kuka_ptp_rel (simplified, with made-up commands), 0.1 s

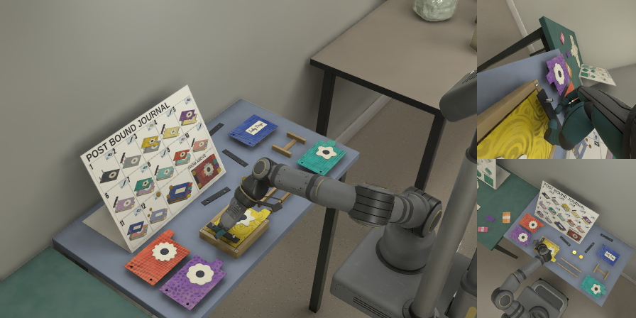R joints -86 53 -77 109 104 65 -130, 468 281 40, 40 1 -92, 1 100 1, 7, tips 14 25 91, 15 51 92, 6 38 53. Torso joints 457. Base. Camera -220 1197 1264, 44 -63 -64, -80 -60 4

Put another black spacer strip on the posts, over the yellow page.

PTP_REL {A1 0.27, A2 0.19, A3 0.41, A4 0.10, A5 0.40, A6 -0.09, A7 -0.43}
GRIP(0.0)
